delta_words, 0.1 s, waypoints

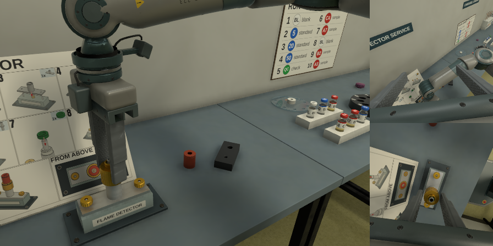R -121 294 391, 0 100 0, 65 0 -76, 46. L -97 -188 319, 13 55 82, 99 -6 -12, 128. Camera 402, 1 46 89, 100 -3 0

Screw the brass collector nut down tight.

R right 1 up 1 ccw 40 L right 0 tipaway 0
